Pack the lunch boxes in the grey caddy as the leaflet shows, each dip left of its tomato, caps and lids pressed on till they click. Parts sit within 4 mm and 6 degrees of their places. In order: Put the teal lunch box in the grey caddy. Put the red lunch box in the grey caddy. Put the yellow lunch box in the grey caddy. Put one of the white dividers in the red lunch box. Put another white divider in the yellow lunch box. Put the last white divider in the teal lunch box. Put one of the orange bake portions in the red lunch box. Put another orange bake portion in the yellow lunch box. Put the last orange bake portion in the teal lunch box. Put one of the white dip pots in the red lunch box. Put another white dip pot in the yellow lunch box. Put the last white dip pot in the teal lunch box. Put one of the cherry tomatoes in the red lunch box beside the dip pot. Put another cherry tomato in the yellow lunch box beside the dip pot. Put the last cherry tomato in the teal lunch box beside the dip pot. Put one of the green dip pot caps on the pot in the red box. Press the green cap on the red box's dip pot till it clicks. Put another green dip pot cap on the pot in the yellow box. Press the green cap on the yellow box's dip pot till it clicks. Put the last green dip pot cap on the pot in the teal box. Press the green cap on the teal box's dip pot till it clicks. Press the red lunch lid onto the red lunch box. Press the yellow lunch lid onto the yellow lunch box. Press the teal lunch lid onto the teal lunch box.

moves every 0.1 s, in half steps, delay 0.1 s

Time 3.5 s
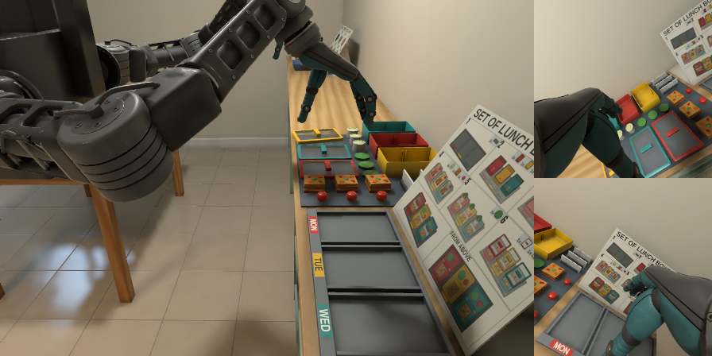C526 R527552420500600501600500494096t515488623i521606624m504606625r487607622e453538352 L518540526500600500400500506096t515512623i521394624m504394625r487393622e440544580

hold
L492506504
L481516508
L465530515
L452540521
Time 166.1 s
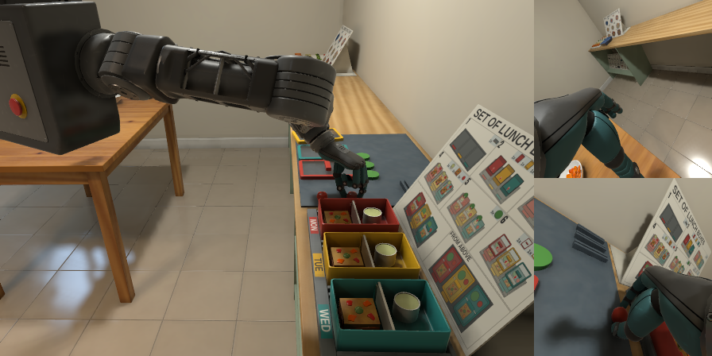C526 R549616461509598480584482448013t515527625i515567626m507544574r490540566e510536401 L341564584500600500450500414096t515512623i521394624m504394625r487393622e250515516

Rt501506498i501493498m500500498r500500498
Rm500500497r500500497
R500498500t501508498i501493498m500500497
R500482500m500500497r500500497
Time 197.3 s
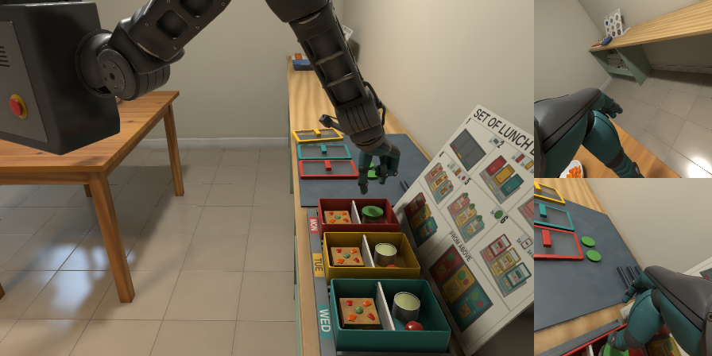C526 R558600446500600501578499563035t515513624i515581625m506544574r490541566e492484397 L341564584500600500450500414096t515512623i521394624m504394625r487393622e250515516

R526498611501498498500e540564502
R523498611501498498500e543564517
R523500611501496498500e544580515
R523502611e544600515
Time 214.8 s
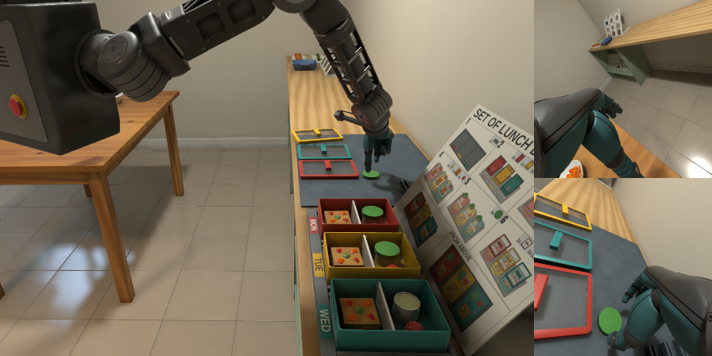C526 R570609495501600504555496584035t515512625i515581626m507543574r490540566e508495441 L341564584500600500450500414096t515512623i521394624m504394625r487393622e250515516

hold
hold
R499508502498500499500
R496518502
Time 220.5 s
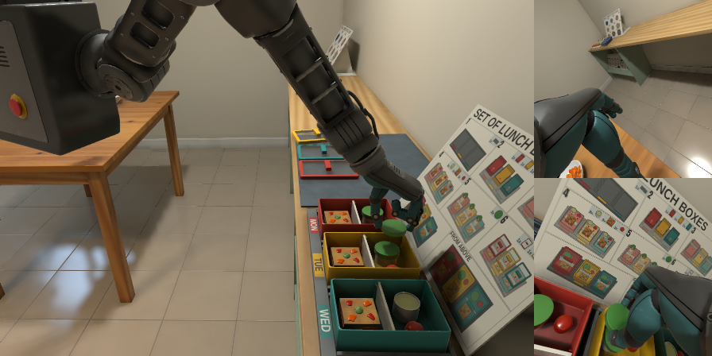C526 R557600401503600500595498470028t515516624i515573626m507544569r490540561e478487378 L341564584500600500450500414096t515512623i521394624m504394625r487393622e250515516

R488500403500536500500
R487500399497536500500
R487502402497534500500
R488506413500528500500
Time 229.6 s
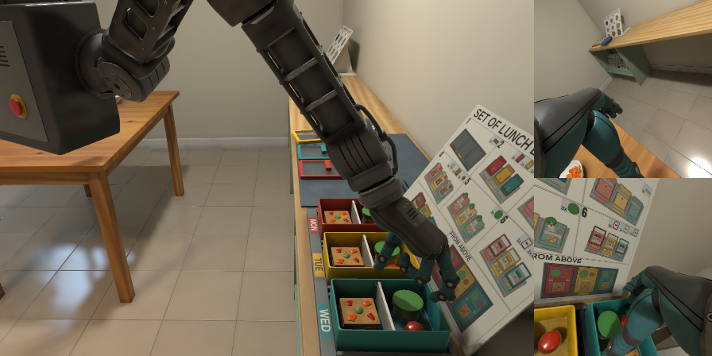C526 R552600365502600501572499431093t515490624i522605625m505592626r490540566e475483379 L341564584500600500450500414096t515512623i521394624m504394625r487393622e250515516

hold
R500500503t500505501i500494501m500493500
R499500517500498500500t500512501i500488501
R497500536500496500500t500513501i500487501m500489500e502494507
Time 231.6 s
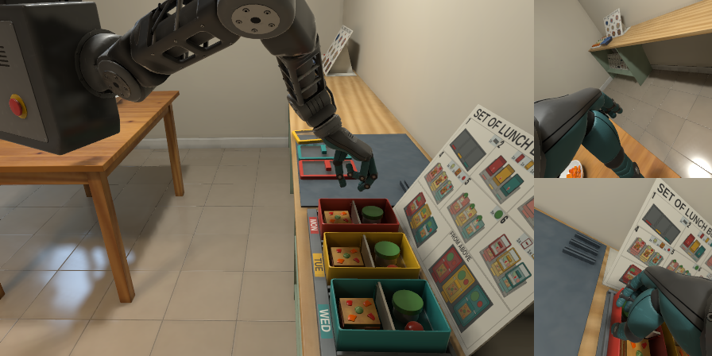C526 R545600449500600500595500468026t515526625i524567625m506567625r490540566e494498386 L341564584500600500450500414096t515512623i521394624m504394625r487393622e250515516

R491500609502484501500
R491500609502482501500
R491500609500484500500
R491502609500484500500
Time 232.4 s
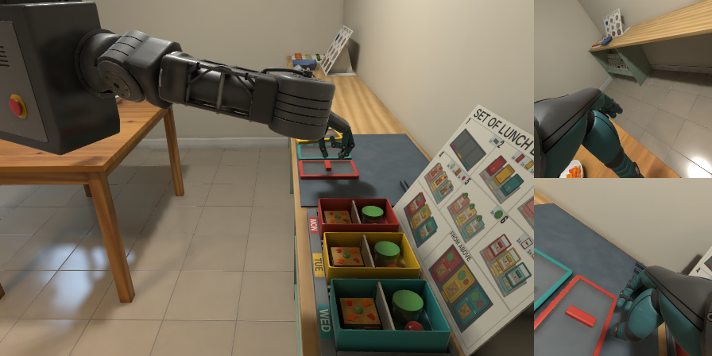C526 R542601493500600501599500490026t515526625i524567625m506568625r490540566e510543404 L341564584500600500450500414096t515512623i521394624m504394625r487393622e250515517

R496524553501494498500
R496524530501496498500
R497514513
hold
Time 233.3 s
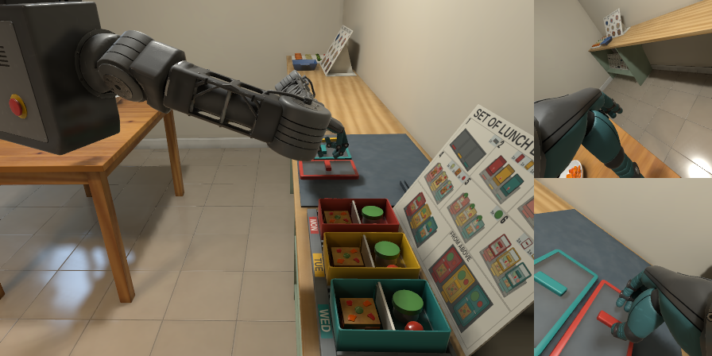C526 R541606506500600501600500495026t515526625i524567625m506568625r490540566e510556415 L341564584500600500450500414096t515512623i521394624m504394625r487393622e250515516

R500520500499498502500
R500528500
R500530500
R498526499
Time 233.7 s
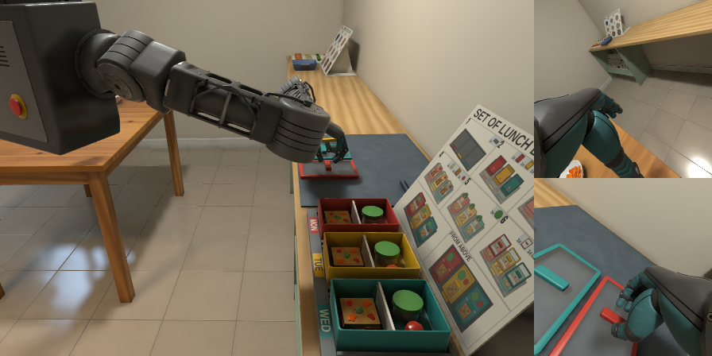C526 R541611506499600500600501496026t515526625i524567625m506568625r490540566e510557415 L341564584500600500450500414096t515512623i521394624m504394625r487393622e250515516

R498520499
R500510500
hold
R500502500
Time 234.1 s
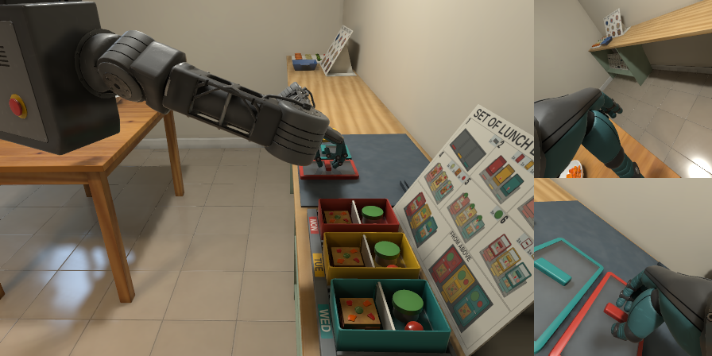C526 R540614506499600500600501496026t515526625i524567625m506568625r490540566e509558415 L341564584500600500450500414096t515512623i521394624m504394625r487393622e250515516

hold
Rt500506500i500496500m500496500
hold
Rt500506500i500496500m500496500
Rt500507499m500495500
Rt500508499i500501500m501500500
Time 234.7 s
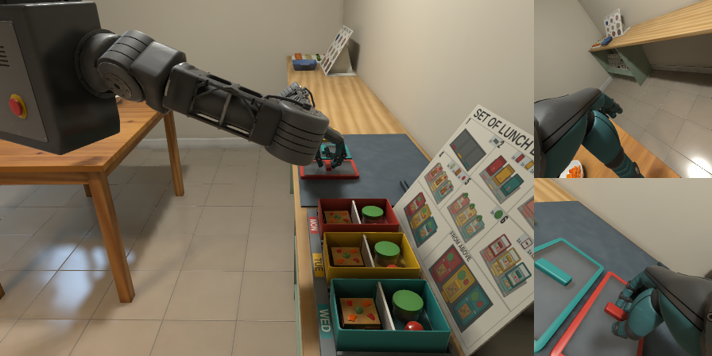C526 R540614506499600501600501496021t515528625i524564625m506564625r490540566e509558415 L341564584500600500450500414096t515512623i521394624m504394625r487393622e250515516

Ri500501500m500501500
Rt500505500
Rt500505500
Rt501506500
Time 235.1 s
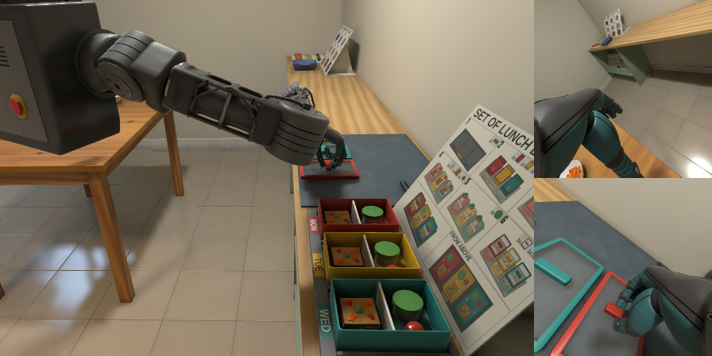C526 R540614506499600500600501496015t514534625i524565625m506564625r490540566e509558415 L341564584500600500450500414096t515512623i521394624m504394625r487393622e250515516

hold
Rt501508497i500497499m500496499r500500499
Rt502514494i499493498m500493497r500500497
R501500498t502518492i499491497m500491496
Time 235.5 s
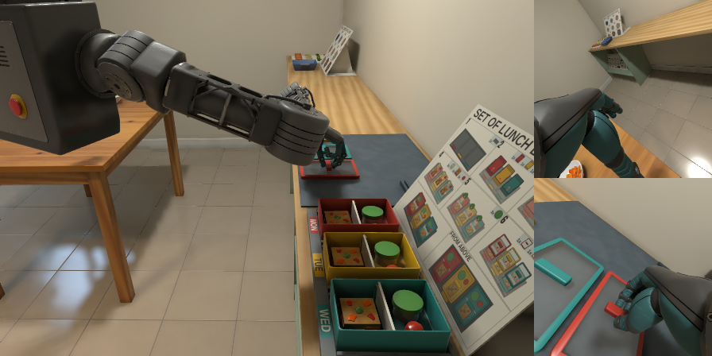C526 R540614506499600500600501496013t515536625i524564625m506564625r490540566e509558415 L341564584500600500450500414096t515512623i521394624m504394625r487393622e250515516

R501486498t502517494r500500497
R501468498r500500497
R502448491501500498500
R502438478r500500497
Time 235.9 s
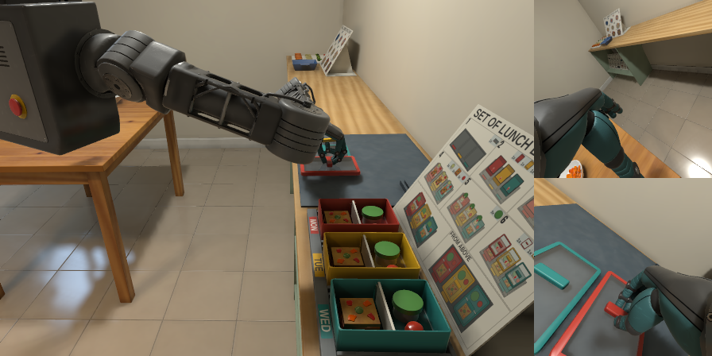C526 R540610505499600501600501496011t515537624i524563625m506563625r490540562e509557415 L341564584500600500450500414096t515512623i521394624m504394625r487393622e250515516

R505442450
R506454423r500501497
R506470404
R505482399
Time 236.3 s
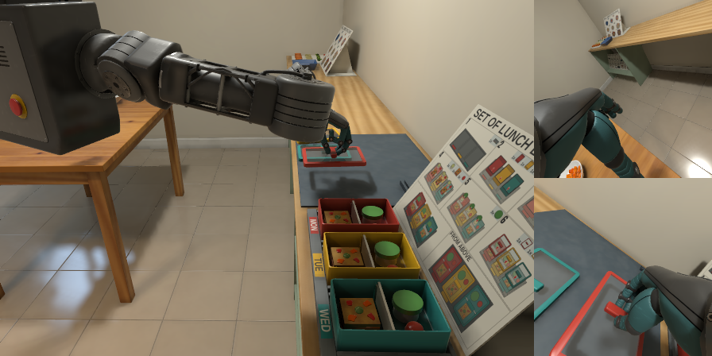C526 R541598493500600501600500496011t515537624i524563625m506563625r490541558e510544404 L341564584500600500449500414096t515512623i521394624m504394625r487393622e250515516

R505490399r500501498
R506494397e453364457
R508496395499502502500e445384460
R508498395
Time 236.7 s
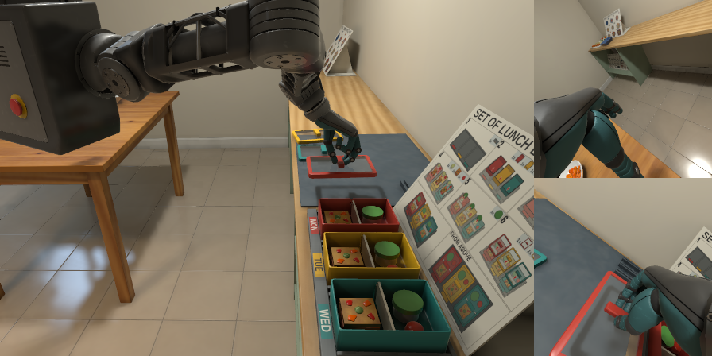C526 R542597474500600501600500496011t515537624i524563625m506563625r490542556e503511392 L341564584500600500450500414096t515512623i521394624m504394625r487393622e250515516

R506500397
R505500399
R504500400
R506502404
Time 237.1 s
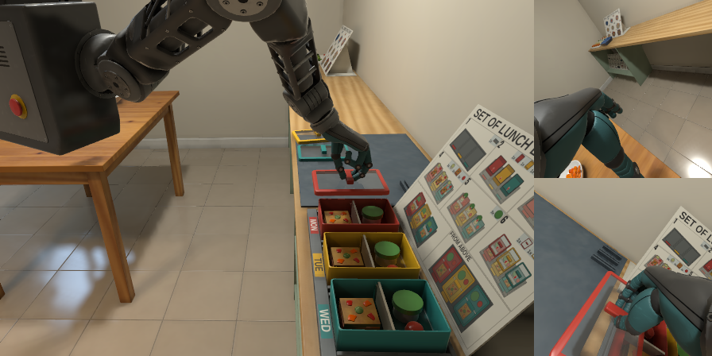C526 R543597449500600501600500496011t515537624i524563625m506563625r490542556e490493386 L341564584500600500450500414096t515512623i521394624m504394625r487393622e250515516

R504506416500502500500
R504508431
R503510451
R504512467
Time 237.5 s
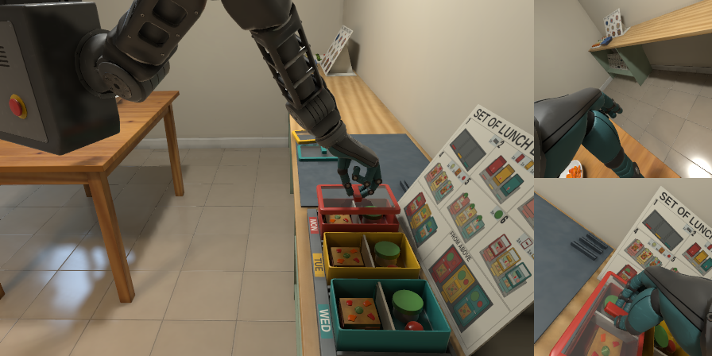C526 R544598432500600501600500495011t515537624i524563625m506563625r490542556e481486382 L341564584500600500450500414096t515512623i521394624m504394625r487393622e250515516

R501508483
hold
hold
hold
R497502503
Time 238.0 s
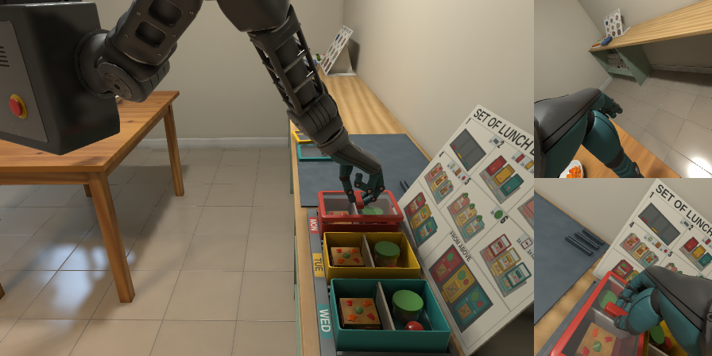C526 R544600428500600501600500495011t515537624i524563625m506563625r490542556e480486381 L341564584500600500450500414096t515512623i521394624m504394625r487393622e250515516

R497504503499498502500
R497506503
R500508503
R500514500
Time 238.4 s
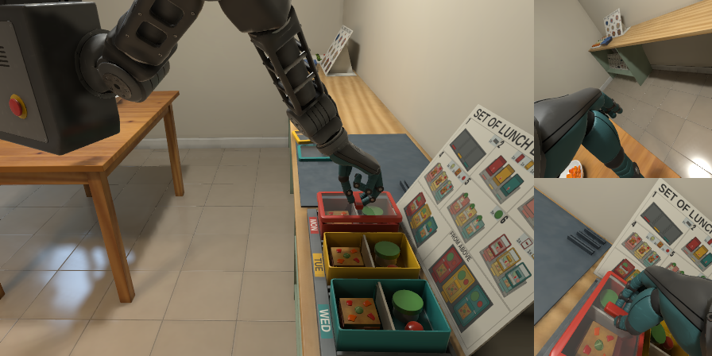C526 R544600429500600500600500496011t515537624i524563625m506563625r490542556e480486381 L341564584500600500450500414096t515512623i521394624m504394625r487393622e250515516

R500518500
R500512500
R500504500
hold
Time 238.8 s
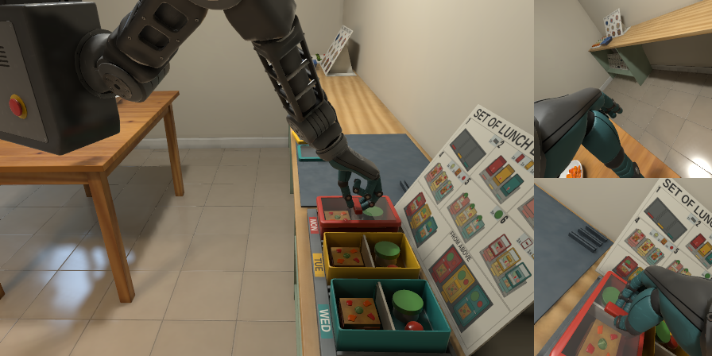C526 R544603429500600500600500496011t515537624i524563625m506563625r490542556e482488381 L341564584500600500450500414096t515512623i521394624m504394625r487393622e250515516

hold
R497506500
R494512501
R492518501
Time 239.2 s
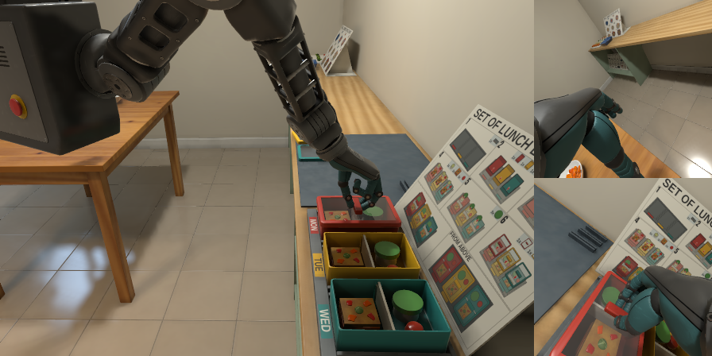C526 R544603429500600500600500496011t515537624i524563625m506563625r490542556e482489381 L341564584500600500450500414096t515512623i521394624m504394625r487393622e250515516

R489524501
R486528501
R483532502
hold
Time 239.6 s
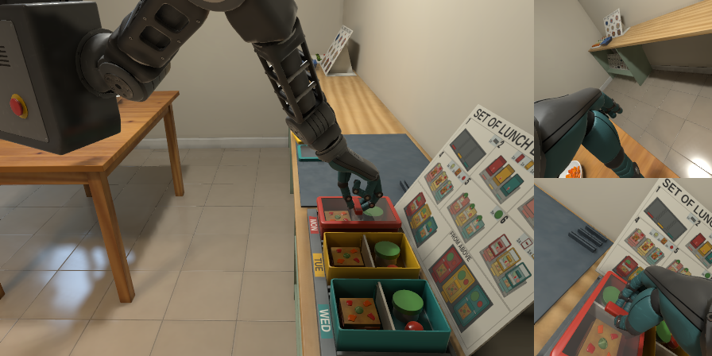C526 R544604429500600501600500495011t515538624i524564625m506564625r490542556e482489380 L342564584500600500450500414096t515512623i521394624m504394625r487393622e250515516

hold
R489524501
R493516502
R496510502
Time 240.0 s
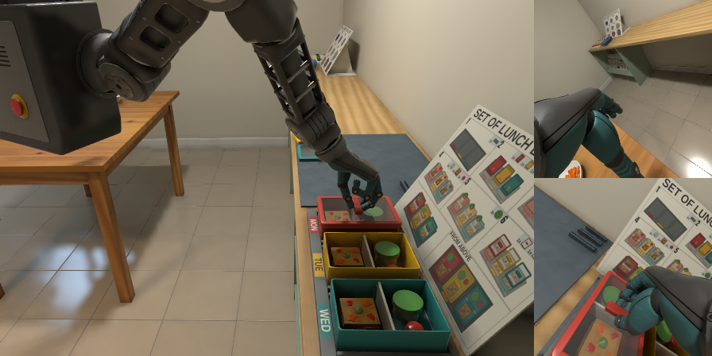C526 R543604429500600501600500495011t515539624i524565625m507564625r490542556e482489380 L342564584500600500450500414096t515512623i521394624m504394625r487393622e250515516

R499504502
R500500503
R502500501
hold
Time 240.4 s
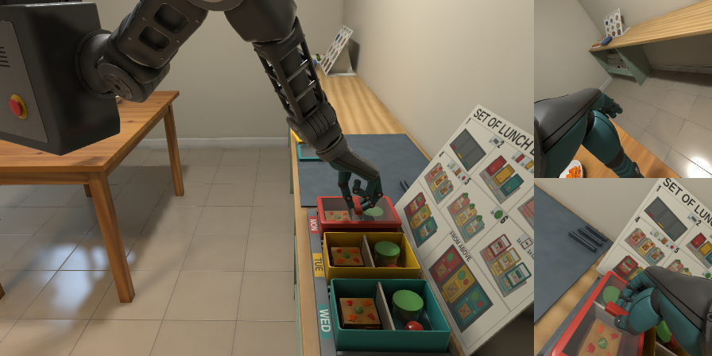C526 R544604429500600500600500495011t515538624i524564625m506564625r490542556e482489381 L341564584500600500450500414096t515512623i521394624m504394625r487393622e250515516

hold
Rt501509497i499496499m500496499
Rt500501500i500501500m500500501
Rt500498500i500502500m500502500
R499496502t500496500i500504500m500504500
R499484502i500504500m500504499
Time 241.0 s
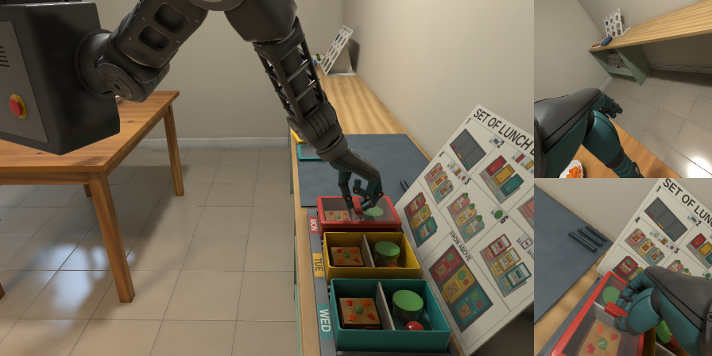C526 R544604429500600500600500495015t515536625i524566625m507565625r490542556e482489381 L341564584500600500450500414096t515512623i521394624m504394625r487393622e250515516

R501470506t500496500i500502500
R500466528t500494500i500499500m500499500r500499505
R499468556500498500500i500497500r500498506
R499480584r500498506e531508522
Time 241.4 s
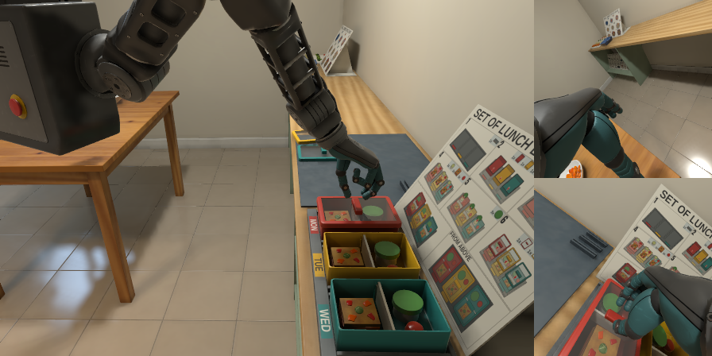C526 R544598434500600500600500496023t514530624i524568625m507568625r490541559e481486382 L341564584500600500450500414096t515512623i521394624m504394625r487393622e250515516

R499492602500496500500r500499505
R497498611t501499500r500500504
R499500612500496500500
R497502611500496500500i500501500
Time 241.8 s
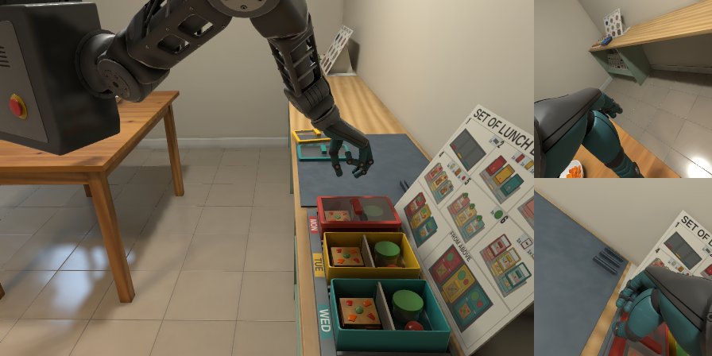C526 R543595455500600500600500498023t515528624i524566625m507567625r490540565e490491386 L341564584500600500450500414096t515512623i521394624m504394625r487393622e250515516

R497500611500496500500
R498500614501496498500
R498502614501496498500
R497502608501496498500
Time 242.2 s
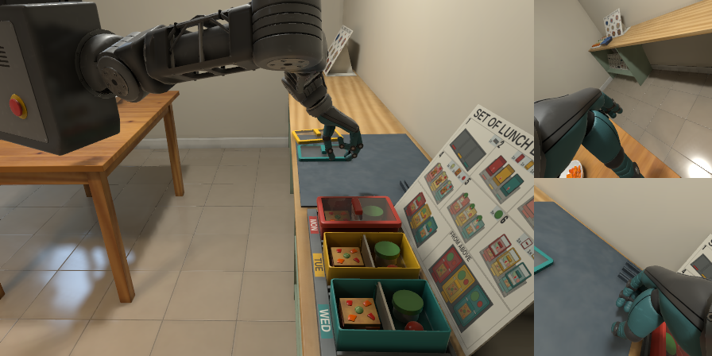C526 R543595480499600500600501501024t515527624i524567625m507567625r490540566e504512393 L341564584500600500450500414096t515512623i521394624m504394625r487393622e250515516

R498502607501496498500e525672567
R497500611501496498500e513652588
R494500616500494500500
R494502616500494500500
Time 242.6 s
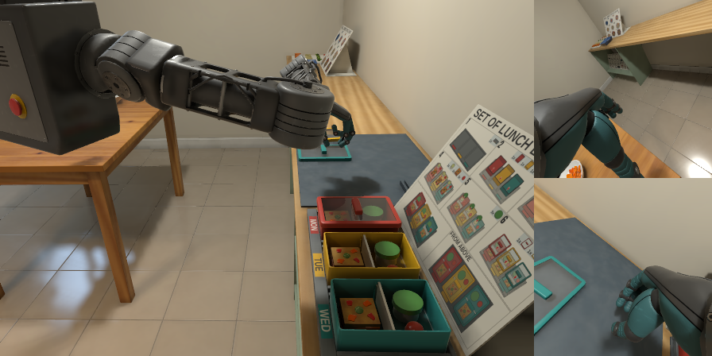C526 R543595503499600500600501504024t515527624i524567625m507567625r490540566e510547407 L341564584500600500450500414096t515512623i521394624m504394625r487393622e250515517

R495502614
R496500613501496498500
R496500613501494498500
R496500613
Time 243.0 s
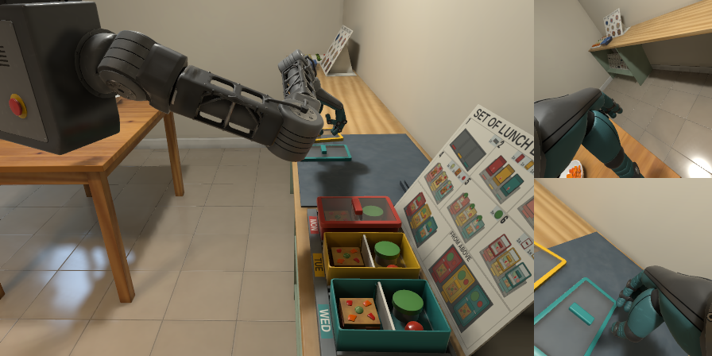C526 R542596527499600500600501508024t515527624i524567625m507567625r490540566e509563433 L341564584500600500450500414096t515512623i521394624m504394625r487393622e250515517

R496500613501496498500
R496500613501496498500e474492608
R497502611501496498500
R500508608501496498500
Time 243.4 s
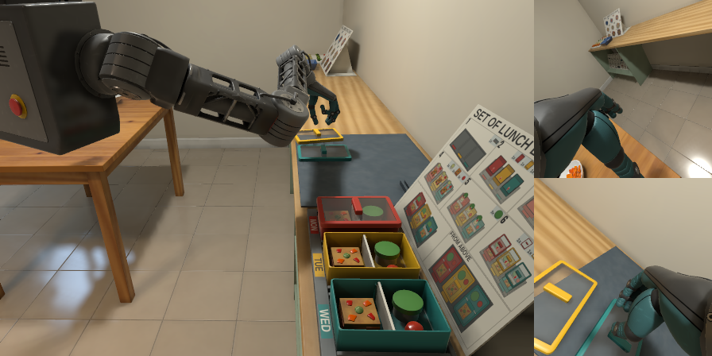C526 R542596552499600500599501510024t515527624i524567625m507567625r490540566e504565457 L341564584500600500450500414096t515512623i521394624m504394625r487393622e250515517

R497520606501496498500
R497532590
R499540571503498500500
R502540545503498500500
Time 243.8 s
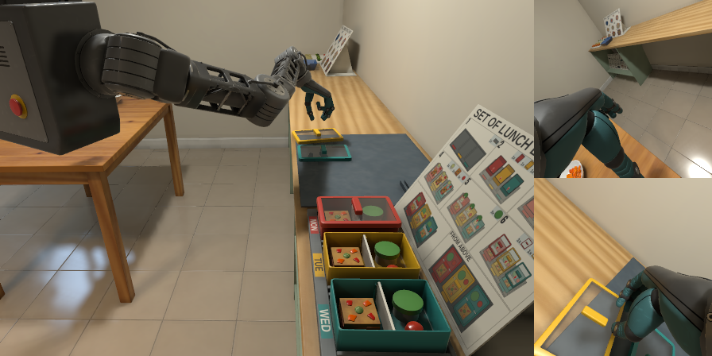C526 R541600573499600500599501513024t515527624i524567625m507567625r490540566e494560479 L341563585500600500450500414096t515512623i521394624m504394625r487393622e250515516

R503536525
R501524511
R500510503
hold
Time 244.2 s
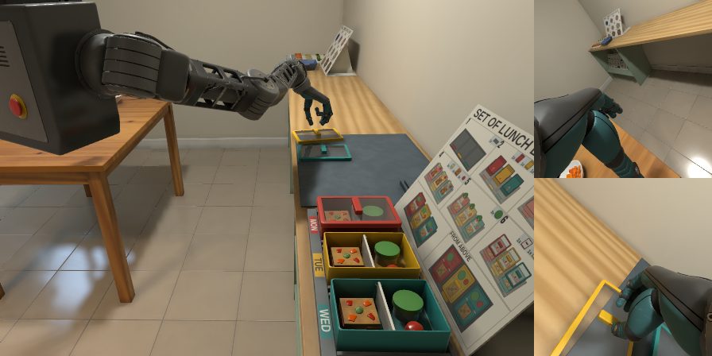C526 R541606578499600501599501513024t515527624i524567625m507567625r490540566e488558487 L341564584500600500450500414096t515512623i521394624m504394625r487393622e250515516

hold
hold
R503510500500498500500t500499500m500501500
R504520498
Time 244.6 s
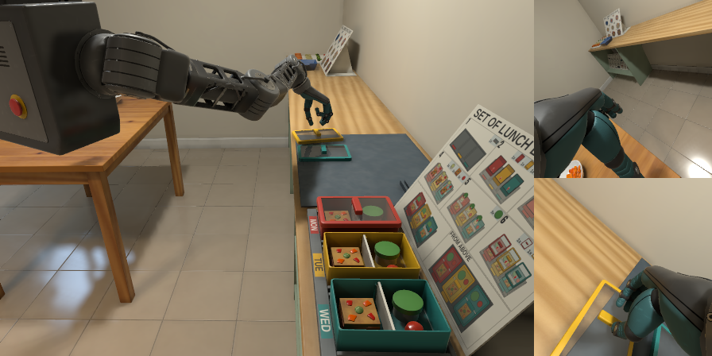C526 R541607578500600501599500514024t515527624i524567625m507567625r490540566e488558487 L341564584500600500450500414096t515512623i521394624m504394625r487393622e250515516

R503528500499500502500
R500530500
R500526500
R501522498
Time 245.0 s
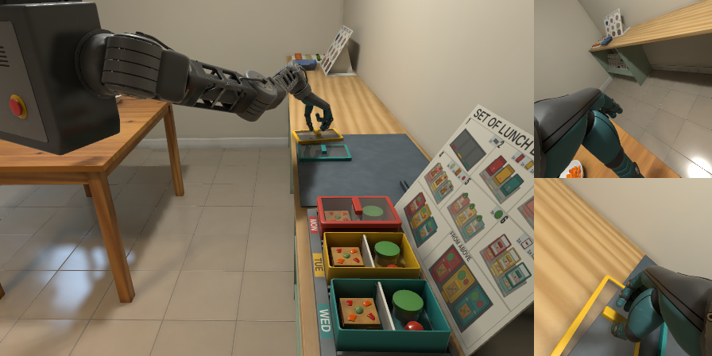C526 R542612578499600501599501514026t515527624i524567625m507568625r490540566e487559488 L341564584500600500450500414096t515512623i521394624m504394625r487393622e250515516

R500512500
hold
hold
hold
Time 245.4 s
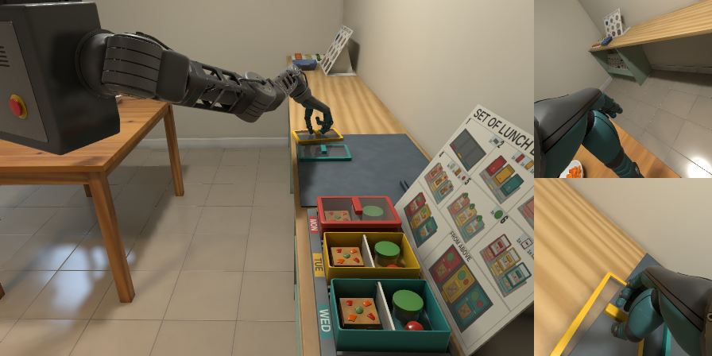C526 R542615578499600501599501514025t515527624i524567625m507568625r490540566e486560488 L341564584500600500450500414096t515512623i521394624m504394625r487393622e250515516

Rt500505500i500496500m500495500
hold
Rt500505500m500495500
Rt500505500i500496500m500495500
Rt500505500m500495500
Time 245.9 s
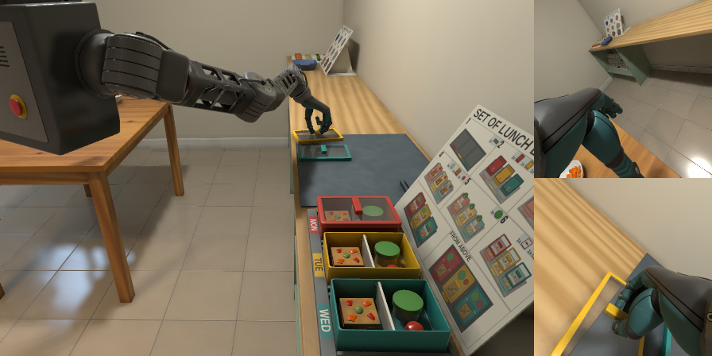C526 R542614578499600501599501514017t515530625i524563625m507563625r490540566e486560488 L341564584500600500450500414096t515512623i521394624m504394625r487393622e250515516

Rt500506500i500496500m499500500
Rt500502499i499500500m500499499
Rt501508497i499497499m500496498r500500499
Rt501514495i499494498m500492497r500500497
Rt502517494i499492497m499491496
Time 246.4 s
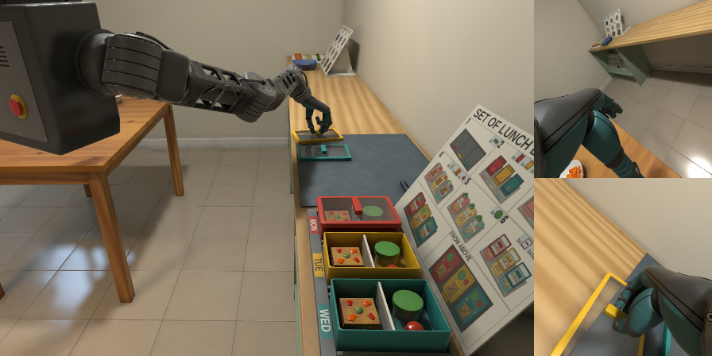C526 R542614578499600501599501514013t515533625i524561625m507561625r490540565e486560488 L341564584500600500450500414096t515512623i521394624m504394625r487393622e250515516

R500498500r500500497
R500488500r500500497
R500474500
R502458501m500492497r500500497
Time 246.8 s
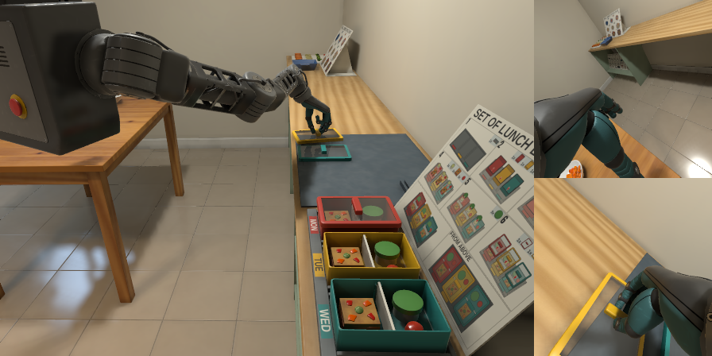C526 R542614578499600500599501514011t515534624i524561625m506560625r490540561e486560488 L341564584500600500450500414096t515512623i521394624m504394625r487393622e250515516

R502450501
R502454501t501516495r500501497
R500466500
R500480500
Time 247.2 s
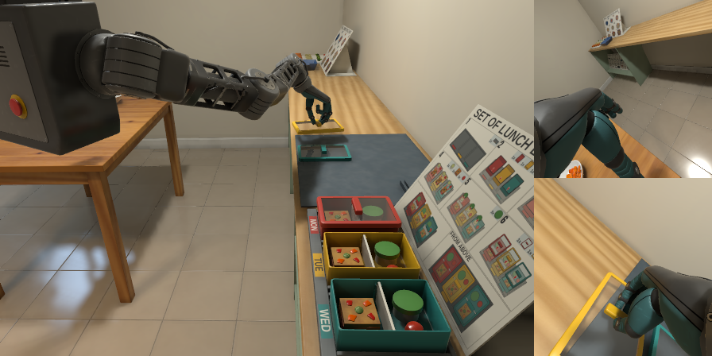C526 R542605578499600501599501514011t515534624i524561625m507560625r490540558e488558487 L341564584500600500450500414096t515512623i521394624m504394625r487393622e250515516

Rr500501499
hold
hold
Rr500501499 B499502495
B497507482
